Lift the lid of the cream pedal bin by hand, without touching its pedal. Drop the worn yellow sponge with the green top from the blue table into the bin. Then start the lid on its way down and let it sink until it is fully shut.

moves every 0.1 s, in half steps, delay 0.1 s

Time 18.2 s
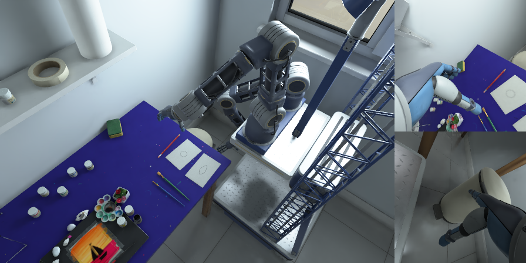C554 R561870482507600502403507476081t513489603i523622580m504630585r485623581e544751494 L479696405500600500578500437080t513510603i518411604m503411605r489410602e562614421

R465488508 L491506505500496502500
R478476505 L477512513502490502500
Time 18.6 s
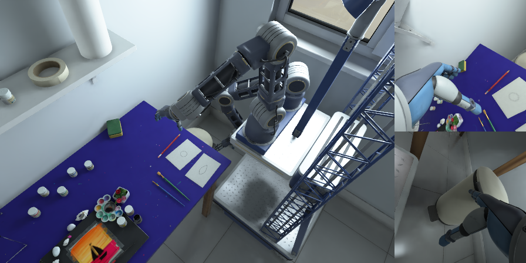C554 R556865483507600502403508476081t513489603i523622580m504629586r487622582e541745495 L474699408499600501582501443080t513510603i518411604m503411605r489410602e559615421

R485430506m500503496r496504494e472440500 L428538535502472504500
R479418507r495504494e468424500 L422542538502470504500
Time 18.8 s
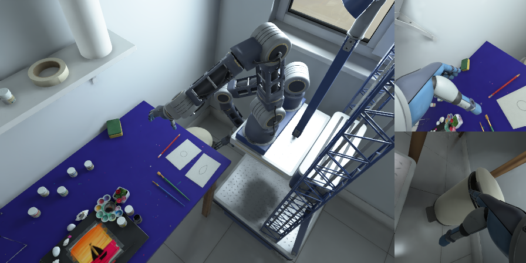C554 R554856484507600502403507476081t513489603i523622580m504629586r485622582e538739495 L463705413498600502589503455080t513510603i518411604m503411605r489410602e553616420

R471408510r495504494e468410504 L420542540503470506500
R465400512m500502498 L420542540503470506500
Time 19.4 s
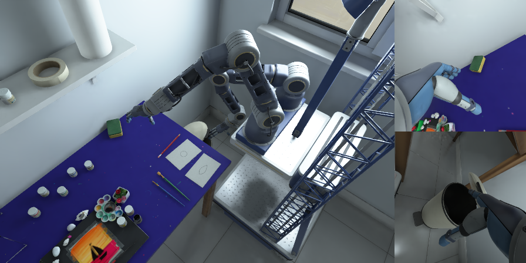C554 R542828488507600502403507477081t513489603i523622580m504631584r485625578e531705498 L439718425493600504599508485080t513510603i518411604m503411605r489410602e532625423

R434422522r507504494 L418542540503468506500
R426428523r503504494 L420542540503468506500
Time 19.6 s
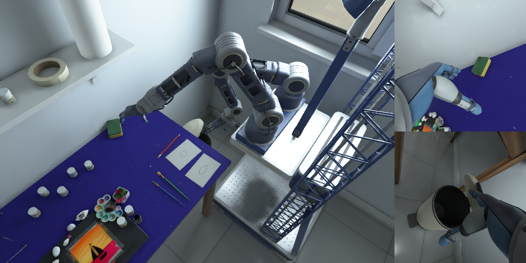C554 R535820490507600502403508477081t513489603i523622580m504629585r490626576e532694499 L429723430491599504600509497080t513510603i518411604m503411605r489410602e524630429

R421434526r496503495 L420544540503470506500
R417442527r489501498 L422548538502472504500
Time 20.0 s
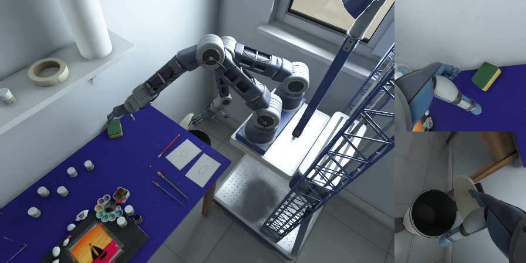C554 R516807496507600502403507476081t513489603i523622580m504629585r483627574e536678501 L412734438487599504598512518080t513510603i518411604m503411605r489410602e511646450

R421470528r492493508 L441556530502478504500
R431480525r498490511 L451554526500482504500
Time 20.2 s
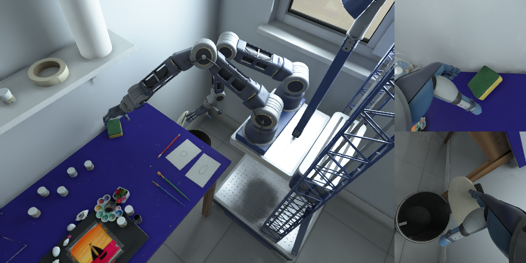C554 R508804499507600502403508476081t513489603i523622580m504629585r478624579e537675504 L406741441486599504596512526080t513510603i518411604m503411605r489410602e506657460

R448488517r506493509 L464542519500488504500
R463492513r512496505 L477528513500494504500
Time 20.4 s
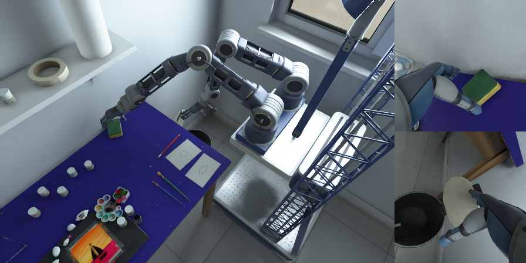C554 R501803501507600502403507477081t513489603i523622580m504629585r478618585e538675506 L401746444485599503594513531080t513510603i518411604m503411605r489410602e504666465

R482496504r511499501 L491512505500496502500
Rr509503496
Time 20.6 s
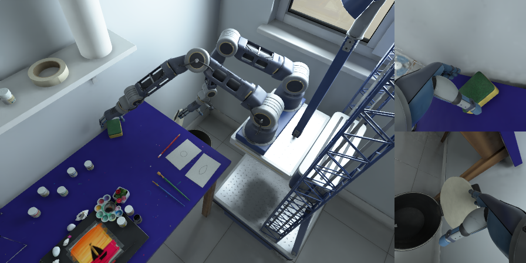C554 R499802502507600502403507477081t513489603i523622580m504629586r487617587e538675507 L400748444484599503594514533080t513510603i518411604m503411605r489410602e503669467

R502498500r500505495 L502498500
Rr497504496
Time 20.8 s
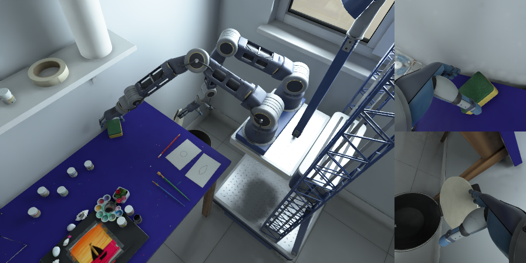C554 R499802502507600502403507476081t513489603i523622580m504629586r490620584e538675507 L400748445484599503593514533080t513510603i518411604m503411605r489410602e503669467

Rr495502498
hold
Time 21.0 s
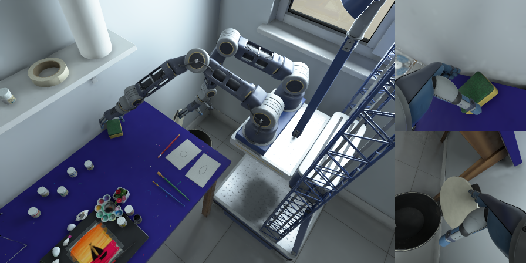C554 R499802502507600502403507476081t513489603i523622580m504629586r487621582e538675507 L400748445484599503593514533080t513510603i518411604m503411605r489410602e503669467

L502496498
R502498498 L503494496
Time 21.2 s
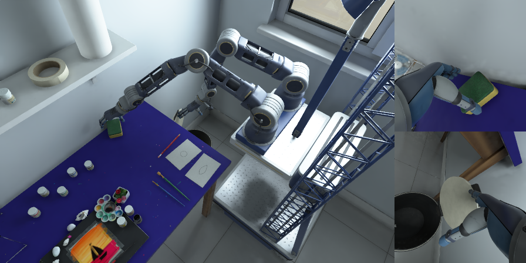C554 R499802502507600502403507476081t513489603i523622580m504629586r485622582e538675507 L400748444484599503593514533080t513510603i518411604m503411605r489410602e503669467

hold
hold
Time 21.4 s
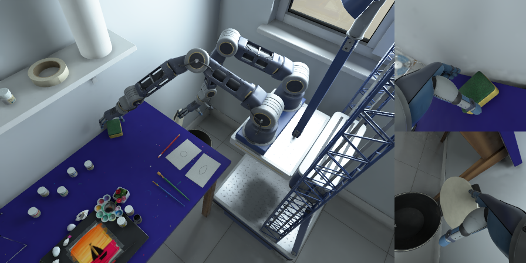C554 R499802502507600502403507476081t513489603i523622580m504629586r485622582e538675507 L400748444484599503593514533080t513510603i518411604m503411605r489410602e503669466

hold
L500510502
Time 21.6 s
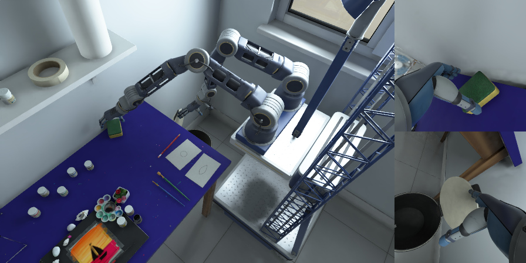C554 R499802502507600502403507476081t513489603i523622580m504629586r485622582e538675507 L400748444484599503593514533080t513510603i518411604m503411605r489410602e503669466

L500524502
L500538502
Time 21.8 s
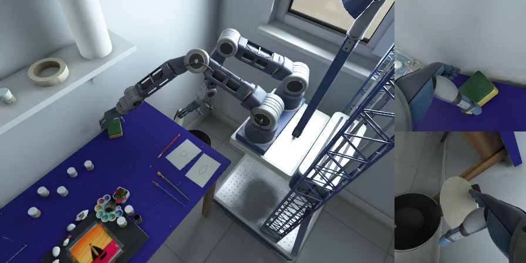C554 R499802502507600502403507476081t513489603i523622580m504629586r485622582e538675507 L400750444484599503593514533080t513510603i518411604m503411605r489410602e502670466

L502544500
L502538500
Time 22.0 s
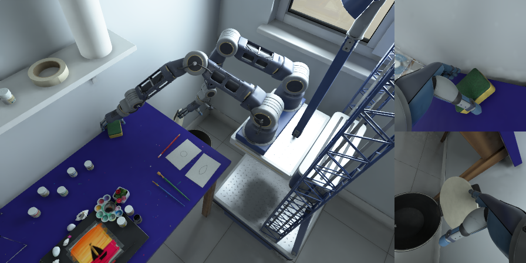C554 R499802502507600502403507476081t513489603i523622580m504629586r485622582e538675507 L400756445484599503594514533080t513510603i518411604m503411605r489410602e501672465

L502526500502498500500
L502514500
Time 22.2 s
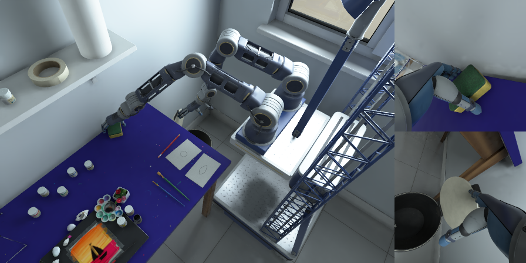C554 R499802502507600502403507476081t513489603i523622580m504629586r485622582e538675507 L400759445484599504593513533080t513510603i518411604m503411605r489410602e500674464

L502504500
hold
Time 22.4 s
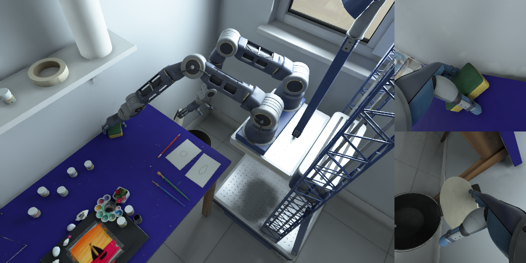C554 R499802502507600502403507476081t513489603i523622580m504629586r485622582e538675507 L400760445485599504593513534080t513510603i518411604m503411605r489410602e500675464

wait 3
L502498502
hold
hold
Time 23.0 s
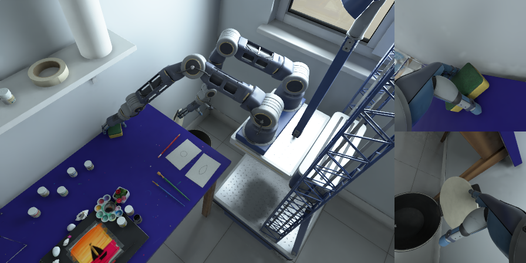C554 R499802502507600502403507476081t513489603i523622580m504629586r485622582e538675507 L400760445485599504593513534080t513510603i518411604m503411605r489410602e500675465

hold
R516498502500502500500i500501498 Lt500489501i500511501m500512500r500512500
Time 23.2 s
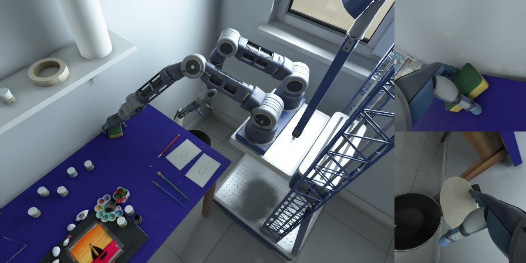C554 R499802502507600502403507476081t513489603i523622580m504629586r485622582e538675507 L400760445485599504593513534080t513510603i518411604m503411605r489410602e500675465

R535496506 Li500512501
R556492515500504500500i500502498 L502496500t500487501i500513500m500512500r500511500
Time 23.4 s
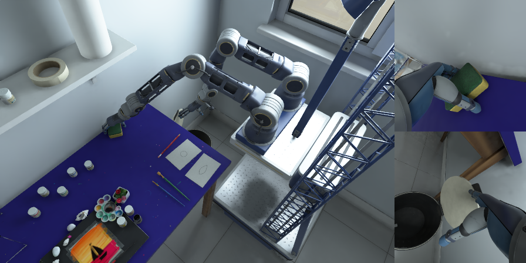C554 R502802503507600502403507477081t513489603i523621581m504629586r485622582e539674507 L400760445485599504593513534069t513502605i518420606m503419605r490419602e500675465

R572488529500506500500 Lt500489500i500511500m500512500r500512500
R573486551500506500500 Lt500498500i500501500m500501500r500506500
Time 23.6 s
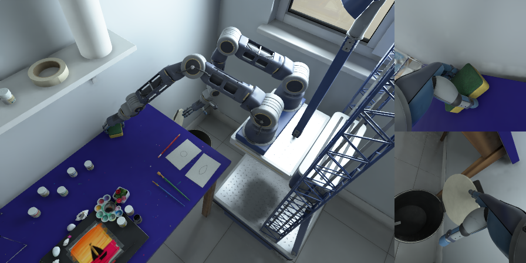C554 R510801506507600502402507479081t513489603i523623579m504629586r485622582e540672509 L400760445485599504593513534059t513498605i518426605m503425605r490424602e500675465

R564488573500506500500i500499500e525490553 Lt500491500i500504500m500502500r500506500
R545490587500506500500i500499502 Lt500484500i500507500m500503500r500504500
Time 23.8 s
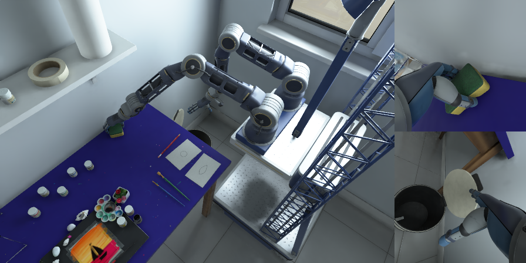C554 R517800513507600502402507482081t513489603i523623579m504629586r485622582e543671515 L400760445485599504593513534058t513497605i518426605m503425605r489427602e500675465

R528492595500508500500i500498503 L502496500t500480499i500511500m500506500
R521492602500508500500 L502486500t500482498m500506499r500505500
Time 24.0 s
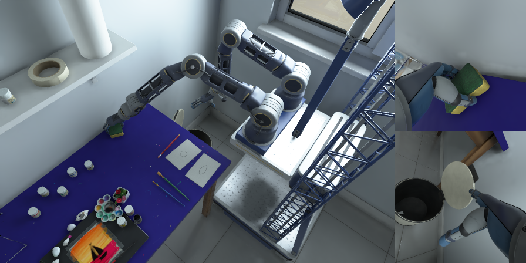C554 R520799524507600502401507485081t513489603i523622580m504629586r485622582e546670522 L400759445485599504593513534048t513490605i518430606m503428606r489429602e500675465

R519492600500506500500i500499501 L502472500t501484497i500510499m500507499r500506500
R516490595500506500500i500501498 L502454498t501485497i500511498m500508499r500508500
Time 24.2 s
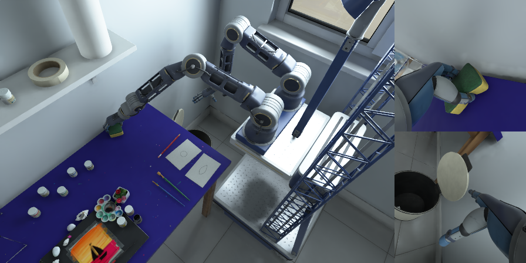C554 R522798535507600501401507487081t513489603i523621581m504629586r485622582e552670530 L399757445484599504593513534041t513485604i518432606m503431605r489430603e500673465

R515492585500506500500 L502440498t500489499i500509499r500508500
R512494565i500502497e529504537 L502432500t500493500i500506500r500508500
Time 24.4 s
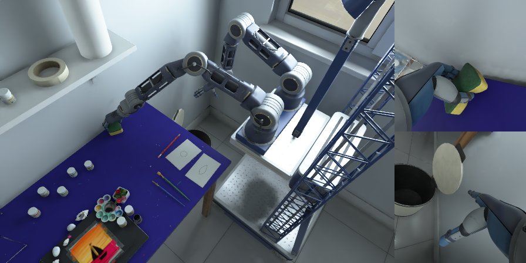C554 R523798544507600501401507489081t513489603i522620582m504629586r485622582e557670537 L400751445484599504593513534036t514484604i518435605m503434605r489434603e502671466

R509496541500502500500 L502436500t499496500r500507499
R504496520 L502450498t499496499i500504500r500506499
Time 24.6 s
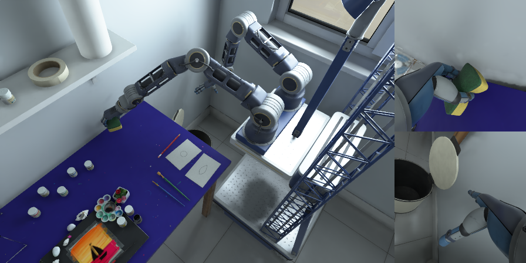C554 R524797549507600501401507490081t513489603i522620582m504629586r485622582e559670539 L400744445485599504593513534037t514486605i517435605m503435605r489436603e504668467

L502466500t499496499i500503499m500502500e509492509
L502484500t499496499e503500508
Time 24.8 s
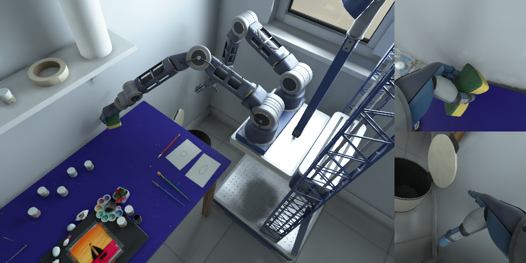C554 R525797550507600501401508490081t513489603i522620582m504629586r485622582e559670540 L400740445484599504593513534040t513488605i517436605m503435605r489437602e505667468

R502500498 Li500502500m500501500e500502504
Lt500495500
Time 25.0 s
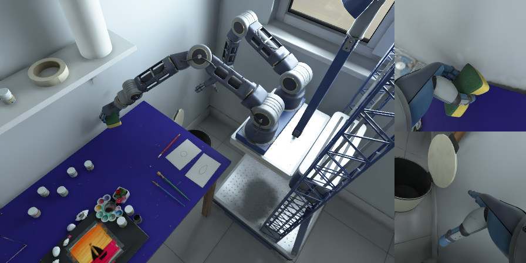C554 R525797550507600501401508490081t513489603i522620582m504629586r485622582e559670540 L400740445485599504593513534042t513490604i517435605m503435605r489438602e505667469

Li500502500
hold
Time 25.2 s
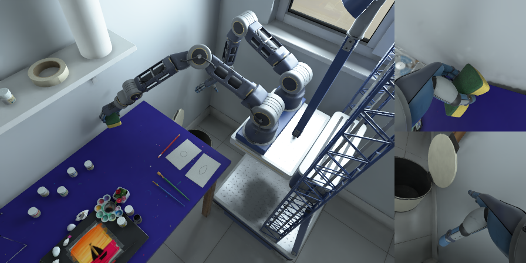C554 R525797550507600501401507490081t513489603i522620582m504629586r485622582e559670540 L400740445484599504593513534043t513491605i517435605m503435605r489438602e505667469

Lt499494500m500501500
Li500502500
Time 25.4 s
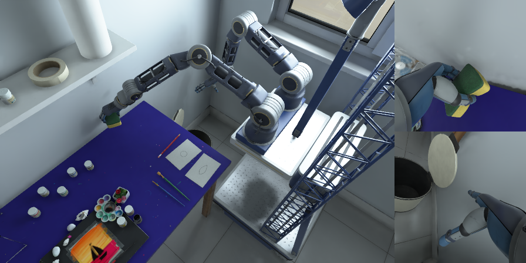C554 R525797550507600501401507490081t513489603i522620582m504629586r485622582e559670540 L400740445485599504593513534044t513492605i517435605m503435605r489438602e505667469

L502498498
hold
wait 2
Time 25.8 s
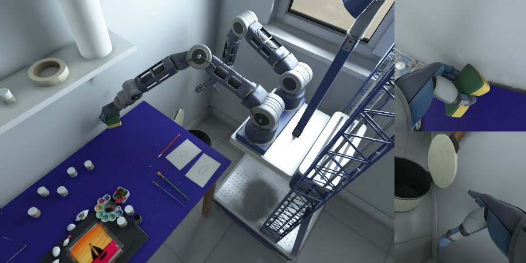C554 R525797550507600501401507490081t513489603i522620582m504629586r485622582e559670540 L400740445485599504593513534045t513492605i517434606m503435605r489438602e505667468

L517498506500502500500
L536500514498506500500t499492500i500503500
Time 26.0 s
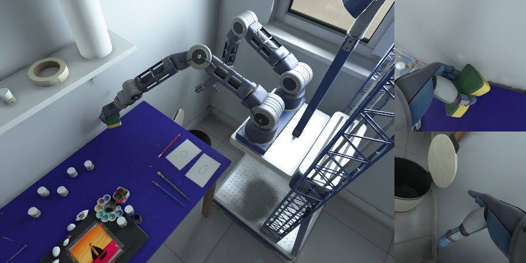C554 R525797550507600501401508490081t513489603i522620582m504629586r485622582e559670540 L401740445485599504593513533045t513492605i517434606m503435605r489438602e506665468

L560500525498508500500
L579502532500510498500
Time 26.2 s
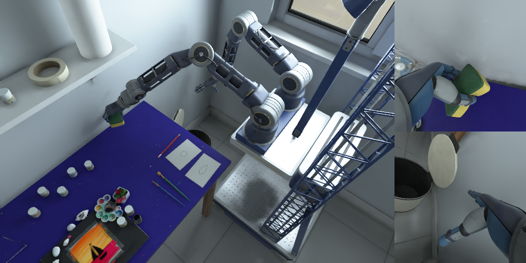C554 R525797550507600501401508490081t513489603i522620582m504629586r485622582e559670540 L407740448485599503594514530044t513492605i517434606m503435605r489438602e509659468

L592502539500512496500
L600504540498512496500
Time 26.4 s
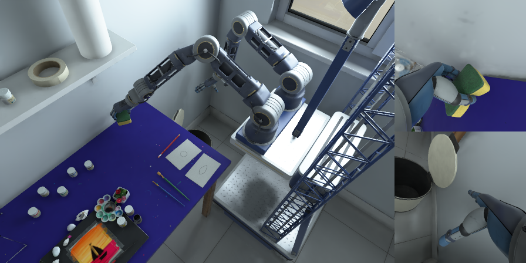C554 R525797550507600501401508490081t513489603i522620582m504629586r485622582e559670540 L416741452486599504596513526044t513492605i517434606m503435605r489438602e513650464

L602504542498512496500
L600502542500512496500
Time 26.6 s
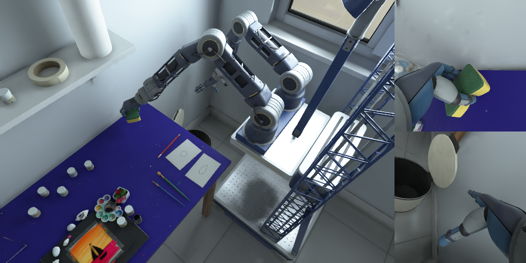C554 R525797550507600501401508490081t513489603i522620582m504629586r485622582e559670540 L427741457487599503597512522044t513492605i517434606m503435605r489438602e518641457

L600504544500514496500
L600504542500514496500
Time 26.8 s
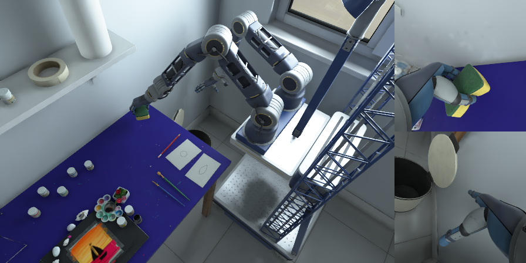C554 R525797550507600501401508490081t513489603i522620582m504629586r485622582e559670540 L438742462488599504598511517044t513492605i517434606m503435605r489438602e522636453

L600504542500512496500
L600504542498512498500
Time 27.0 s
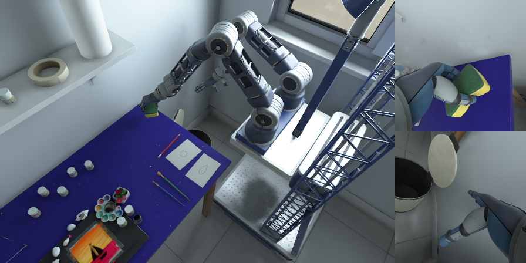C554 R525797550507600501401508490081t513489603i522620582m504629586r485622582e559670540 L449742466489599504599510512044t513492605i517434606m503435605r489438602e526632452

L600504542498512498500t500493500
L600504542500512496500e534478500
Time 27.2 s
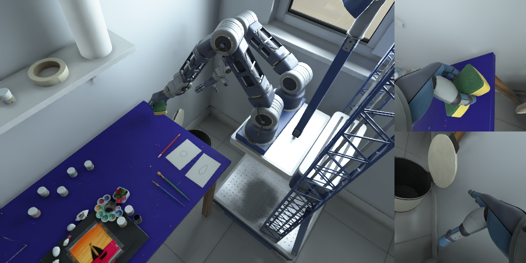C554 R525797550507600501401508490081t513489603i522620582m504629586r485622582e559670540 L460743471490599503599510507044t513492605i517434606m503435605r489438602e530630452

L600508542500514496500
L598512542498514496500
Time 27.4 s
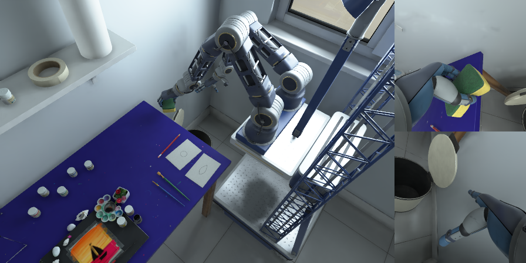C554 R525797550507600501401508490081t513489603i522621582m504629586r485622582e559670540 L471744476491600504600509502045t514492605i517434606m503435605r489438602e533628452

Ri500502497 L598522542498514496500t499491499i500504499
L594530539498512496500t499490499
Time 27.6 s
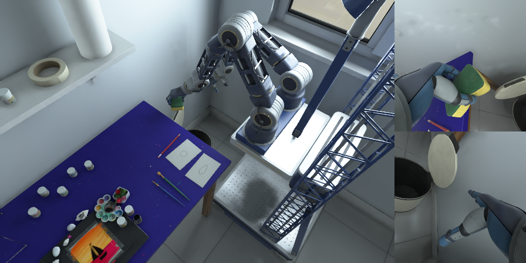C554 R525797550507600501401508490081t513489603i522621582m504629586r485622582e559670540 L481746480493600503600508497044t514492605i517434606m503435605r489438602e536627454

L589544537498512496500
L583554536500514496500t499492500i500503500
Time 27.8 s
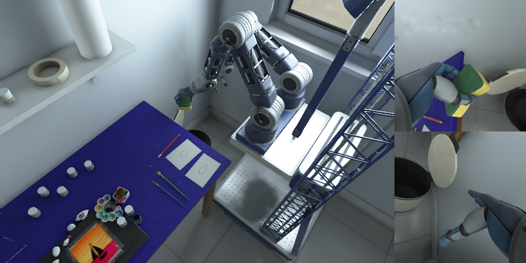C554 R525797550507600501401507490081t513489603i522620582m504629586r485622582e559670540 L491750485494600502599506492042t513490605i517435605m503435605r489438602e536629459

L575568533500514496500t499493500
L564578528500512498500t499494500
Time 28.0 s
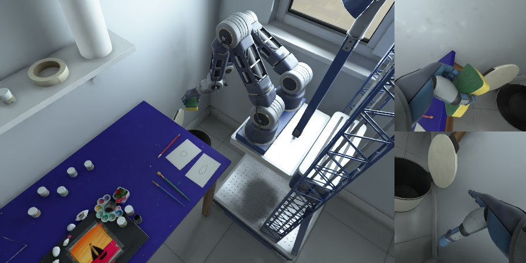C554 R525797550507600501401507490081t513489603i522620582m504629586r485622582e559670540 L499758488495600502599505487043t513491605i517434605m503435605r489438602e532633464

L551590524498510498500i500503500e441584564
L541596519500510498500
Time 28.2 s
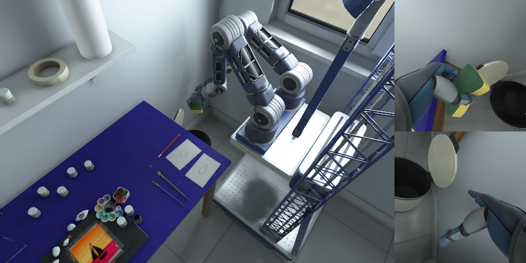C554 R525797550507600501401507490081t513489603i522620582m504629586r485622582e559670540 L505768491496600501598504483043t513491605i517434605m503435605r489438602e526642471

L530600514500510498500
L519604510500508498500t499494500
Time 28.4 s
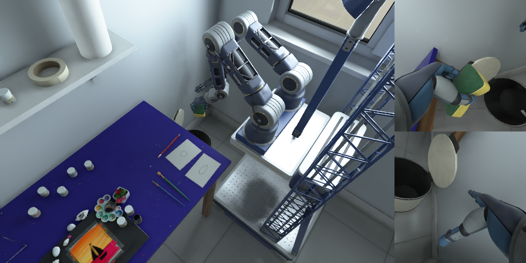C554 R525797550507600501401507490081t513489603i522620582m504629586r485622582e559670540 L509779493497600501598503479044t513491605i517434606m503435605r489438602e520654478

L509606505500506498500i500502500
L502606502500506498500
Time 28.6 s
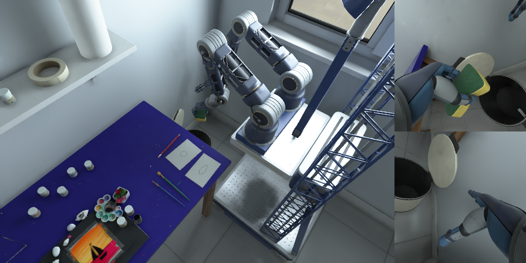C554 R525797550507600501401507490081t513489603i522620582m504629586r485622582e559670540 L510791494498600501597502477044t513492605i517434606m503435605r489438602e515666483

L500606500t500492499i500503500
L498606498500504500500t500487498i500506499m500503499e474614517
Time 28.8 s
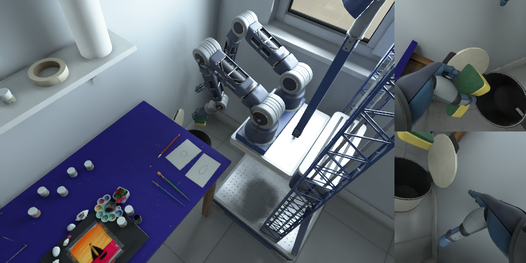C554 R525797550507600501401507490081t513489603i522620582m504629586r485622582e559670540 L510803494498600501597502475044t513492605i517434606m503435605r489438602e512679486

L498604500500506500500t500485498i500507499e479612509
L498604500500506500500t500489499i500506499e487608506
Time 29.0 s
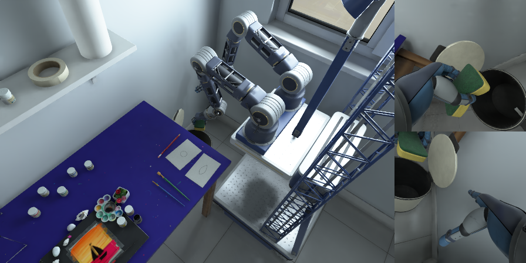C554 R525797550507600501401507490081t513489603i522621582m504629586r485622582e559670540 L509814494499600501596502473040t514489604i517435605m503436605r489438602e509691487

Re500502502 L498606500500506500500t499492500i500504500m500502500e495606505
L498604500500504498500t499494500i500503500m500501500e502602502
